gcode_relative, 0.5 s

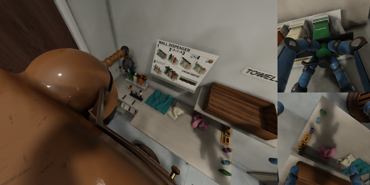R 487 -453 469, 0 0 -100, 0 100 0, 195, tips 0 -110 179, 109 0 179, 0 109 179, -109 0 179. L 638 760 199, 17 4 -98, -70 71 -9, 32, tips 0 26 179, 26 0 178, 0 -26 179, -26 0 179. Base. Head 45 53. Camera 88 53 947, 42 42 -80, 71 -70 0

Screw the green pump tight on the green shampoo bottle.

T2 G91 G1 X-0.6 Y-0.5 Z-0.8 A4.3 B3.0 C-31.2 S12.4
T2 M100 (thumb) 0.0 -11.4 -6.3
T2 M100 (index) -17.3 -0.3 -8.9
T2 M100 (middle) 0.1 17.9 -9.7
T2 M100 (ring) 17.9 -0.6 -9.7
